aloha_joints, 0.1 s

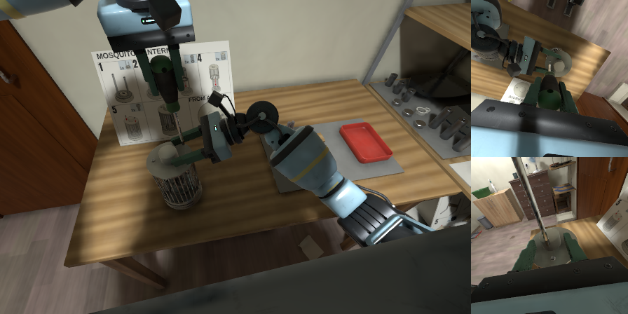R joints 59 14 -35 91 -92 65 -52, 511 51 953, 1 95 -31, 100 -2 -1, 55. L joints 130 13 -86 79 -75 101 -105, 512 33 1126, 0 1 -100, -13 99 1, 33. Torso joints 436. Base. Head -12 52. Camera 171 -15 1339, 60 -13 -79, -21 -98 0
[2.274, 0.227, -1.499, 1.372, -1.315, 1.765, -1.833, 0.30, 1.037, 0.236, -0.610, 1.595, -1.609, 1.132, -0.911, 0.50, 0.436, 0.000, 0.000, 0.000, -0.209, 0.909]

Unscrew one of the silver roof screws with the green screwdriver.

[2.254, 0.222, -1.491, 1.369, -1.329, 1.769, -1.980, 0.00, 1.039, 0.205, -0.633, 1.571, -1.632, 1.109, -0.913, 0.50, 0.436, 0.000, 0.000, 0.000, -0.208, 0.909]
